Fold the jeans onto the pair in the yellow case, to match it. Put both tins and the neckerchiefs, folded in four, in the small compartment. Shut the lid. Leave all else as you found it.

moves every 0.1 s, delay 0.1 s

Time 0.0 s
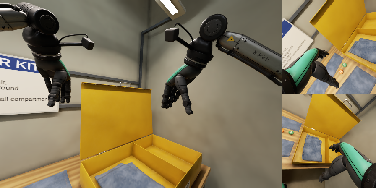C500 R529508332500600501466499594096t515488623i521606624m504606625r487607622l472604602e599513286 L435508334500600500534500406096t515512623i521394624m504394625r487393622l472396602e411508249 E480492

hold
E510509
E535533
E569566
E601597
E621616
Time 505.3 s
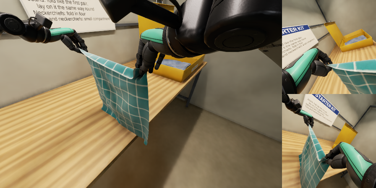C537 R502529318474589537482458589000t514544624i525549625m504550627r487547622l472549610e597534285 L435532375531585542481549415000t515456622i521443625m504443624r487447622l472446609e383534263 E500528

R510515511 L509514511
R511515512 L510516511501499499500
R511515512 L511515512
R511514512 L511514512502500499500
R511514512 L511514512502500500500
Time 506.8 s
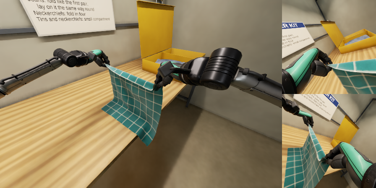C537 R520553339474589537482458589000t514544624i525549625m504550627r487547622l472549610e613548269 L453555396532581550485556419000t515456622i521443625m504443624r487447622l472446609e396544277 E500528

R512513513 L511513513502499500500e512504510
R512514513 L512514513502499499500e512504510
R513514513 L512513514502499499500
R513514514 L511514514502500500500
R513513514 L512512514503500500500
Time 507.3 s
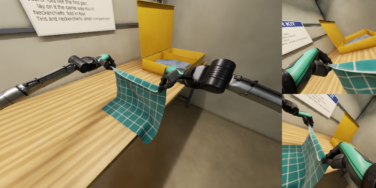C537 R526560346474589537482458589000t514544624i525549625m504550627r487547622l472549610e615550265 L459563403533579552486559420000t515456622i521443625m504443624r487447622l472446609e403546283 E500528

R513513514 L512513514502499499500
R513513514 L512513514502499499500
R513512514 L512512514
R513511514 L512511514502499500500
R513510514 L512509515
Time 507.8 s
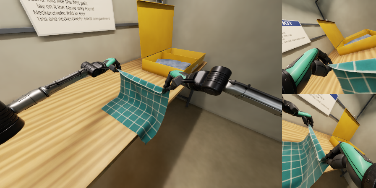C537 R533567354474589537482458589000t514544624i525549625m504550627r487547622l472549610e616551263 L466569411533577555487562422000t515456622i521443625m504443624r487447622l472446609e413550288 E500528

R513509515 L512509515502499499500
R513509515 L513509515
R513509515 L513510515502500500500
R513507514 L511507515502500500500
R508504509 L506503510
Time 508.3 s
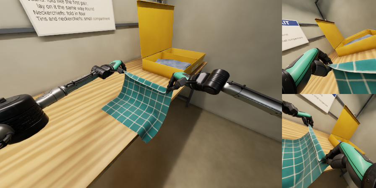C537 R540572362474589537482458589000t514544624i525549625m504550627r487547622l472549610e616552263 L473575419534575557488564424000t515456622i521443625m504443624r487447622l472446609e426549294 E500528

L502499504501499500500
R500499499
hold
hold
hold
hold
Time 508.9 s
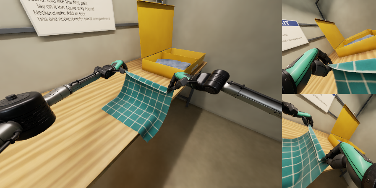C537 R541572363474589537482458589000t514544624i525549625m504550627r487547622l472549610e616553263 L474575420533574558489564424000t515456622i521443625m504443624r487447622l472446609e428548294 E500528

hold
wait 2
R494493493e501495500 L494492493499500500500
R488486486 L487484486498500500500
R486482482 L483478483498500500500
R486482482 L484478482498501501500t502491496
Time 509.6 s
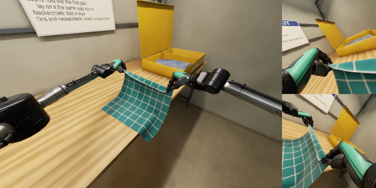C537 R537569359474589537482458589000t514544624i525549625m504550627r487547622l472549610e617551263 L470571417533575557489563423000t515456622i521443625m504443624r487447622l472446609e419549291 E500528

R487482483 L485479483
R487483484 L486479484498501500500
R486483484 L486479484
R486482483 L486478484498500501500e479486489
R487482483 L485478484498500501500
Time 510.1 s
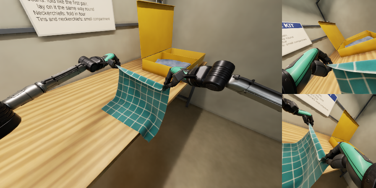C537 R530560350474589537482458589000t514544624i525549625m504550627r487547622l472549610e616549265 L463560408533577555487561422000t515456622i521443625m504443624r487447622l472446609e407544286 E500528

R487482484 L486477484498501500500
R487481484 L486478484497501500500
R487481485 L486477485
R488480485 L486477485498501501500
R488480484 L487476485498501501500
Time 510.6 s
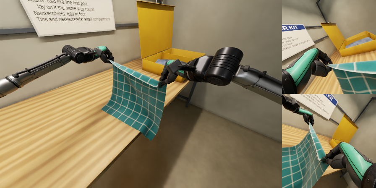C537 R523550342474589537482458589000t514544624i525549625m504550627r487547622l472549610e613547269 L455549400532579552486558420000t515456622i521443625m504443624r487447622l472446609e398539280 E500528

R488479485 L487475485498500501500
R487479485 L487475485498500501500
R487479485e492488511 L487476485498501500500
R488479485 L487476485498501500500
R488480485 L487476485498501501500
